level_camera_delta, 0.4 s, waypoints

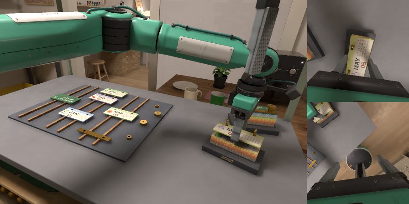R 159 53 178, 0 100 0, 51 0 -86, 110. L 261 302 454, 0 100 -1, -62 0 -78, 57. Base. Camera 387, 2 43 90, 100 -4 0

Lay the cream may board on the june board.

R500500500500500500500 L501519500500500500515 B500500500
